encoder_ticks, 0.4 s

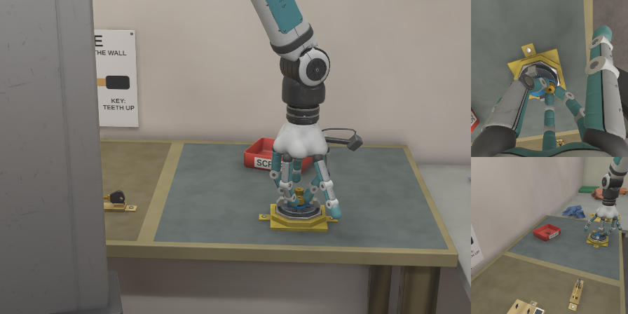R joints 75 48 102 0 29 -170, 194 -506 60, 0 0 -100, -9 100 0, 14, tips 0 -14 147, 98 -32 141, 9 13 146, -9 13 146, -89 -29 145. Torso joints 823. Camera -1098 -96 647, 91 -20 -35, -21 -98 1
2902,2600,3210,2045,2383,117,14,0,-14,147,98,-32,141,9,13,146,-9,13,146,-89,-29,145,823

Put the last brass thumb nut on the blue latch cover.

2903,2600,3208,2047,2385,419,0,0,-5,142,100,-32,140,5,6,142,-5,7,142,-89,-28,145,823
